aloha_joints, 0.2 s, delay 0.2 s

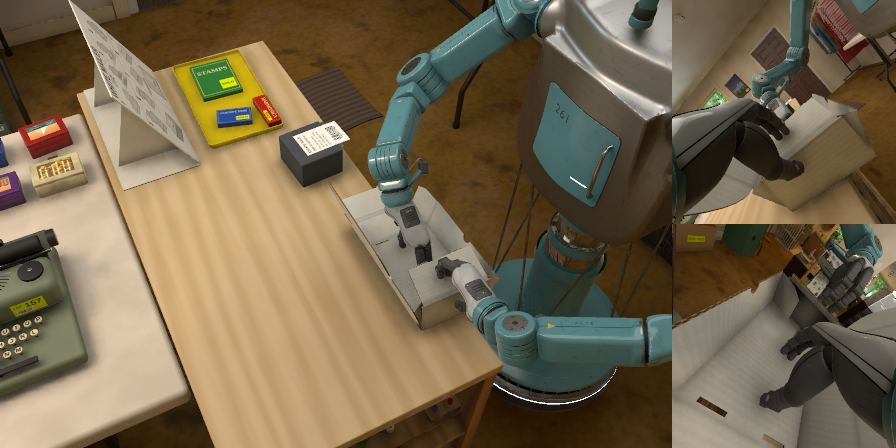R joints 49 25 -56 88 70 -65 -43, 462 -44 777, 0 1 -100, 6 100 1, 69, tips 15 5 125, 22 89 125, 4 89 125. L joints 65 46 -81 85 -36 48 86, 465 101 847, -1 -52 -86, 2 86 -52, 48, tips 15 -16 124, 21 -78 125, 4 -80 125. Torso joints 277. Base. Camera 994 656 1899, -29 -58 -76, -89 45 -1
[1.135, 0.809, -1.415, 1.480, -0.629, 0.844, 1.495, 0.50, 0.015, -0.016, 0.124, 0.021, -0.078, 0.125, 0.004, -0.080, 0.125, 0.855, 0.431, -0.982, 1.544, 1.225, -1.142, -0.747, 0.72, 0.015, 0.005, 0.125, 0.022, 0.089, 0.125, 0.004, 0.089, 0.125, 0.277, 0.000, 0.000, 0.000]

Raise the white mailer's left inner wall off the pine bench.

[0.971, 0.772, -1.248, 1.324, -0.408, 1.041, 1.254, 0.48, 0.015, -0.016, 0.124, 0.021, -0.078, 0.125, 0.004, -0.076, 0.125, 0.848, 0.431, -0.988, 1.532, 1.224, -1.140, -0.758, 0.68, 0.015, 0.007, 0.125, 0.022, 0.089, 0.125, 0.006, 0.086, 0.125, 0.277, 0.000, 0.000, 0.000]
